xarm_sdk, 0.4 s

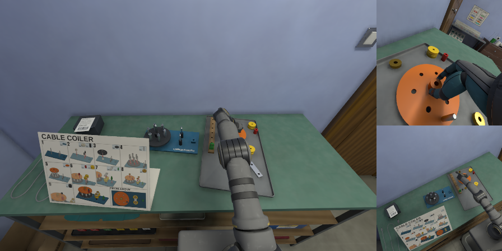R 674 -124 29, 34 -3 -94, -8 -100 0, 12, tips 13 21 104, 13 55 105, 6 36 58. Base. Camera 24 157 675, 74 -1 -68, -2 -100 0
arm.set_servo_cartesian([674.5, -124.1, 28.8, 179.8, -19.8, -4.7])
arm.set_gripper_position(125)
arm.move_thumb(12.9, 21.0, 104.2)
arm.move_index(13.3, 54.5, 105.1)
arm.move_middle(5.6, 36.4, 57.7)
base.move(0.0, 0.0, 0.0)

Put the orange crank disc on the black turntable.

arm.set_servo_cartesian([681.8, -108.3, 56.4, 180.1, -20.3, 5.9])
arm.set_gripper_position(0)
arm.move_thumb(13.9, 33.2, 101.5)
arm.move_index(14.9, 43.3, 101.5)
arm.move_middle(5.6, 36.4, 54.7)
base.move(0.2, 0.1, 0.0)
